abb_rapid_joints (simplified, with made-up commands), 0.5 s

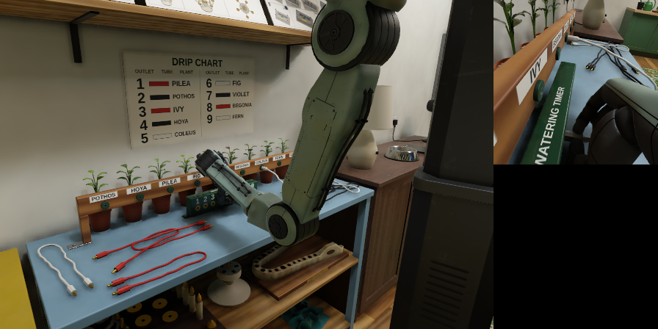R joints 12 10 97 -42 -92 105, 568 -259 802, 39 -19 -90, -44 -90 0, 0, tips 20 43 129, 25 68 131, 8 54 76, -14 52 68. Torso joints 614. Base. Camera -109 573 1263, 56 -78 -28, -81 -59 1
MoveAbsJ [12.4,10.4,96.8,-41.8,-91.7,105.2], v10, fine, tool0;
g_MoveTo 0.0;
Set_thumb [20.0,42.8,129.3];
Set_index [24.7,67.6,131.4];
Set_middle [8.3,54.4,75.6];
Set_ring [-13.7,51.7,67.5];
Set_torso [613.7];
Set_base [0.0,0.0,0.0];

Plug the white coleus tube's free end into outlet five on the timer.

MoveAbsJ [12.5,9.9,97.6,-41.8,-91.6,104.8], v10, fine, tool0;
Set_thumb [24.7,62.3,118.2];
Set_index [28.7,48.1,119.5];
Set_middle [8.3,54.4,75.7];
Set_ring [-13.7,51.7,67.6];
Set_base [0.3,0.0,0.0];
